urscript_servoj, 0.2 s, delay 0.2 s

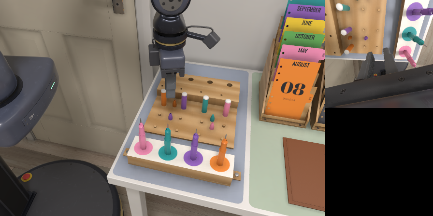R joints -5 39 92 0 49 -5, 501 41 149, 0 0 -100, 18 -98 0, 22. Torso joints 545. Base. Camera 535 -436 537, -8 72 -69, 100 10 -2
servoj([-0.0939, 0.6847, 1.5983, -0.0050, 0.8574, -0.0856])
rq_move(205)
set_torso([0.545])
set_base([0.000, 0.000, 0.0000])

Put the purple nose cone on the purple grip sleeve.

servoj([-0.1847, 0.8503, 1.5928, 0.0024, 0.6996, -0.1818])
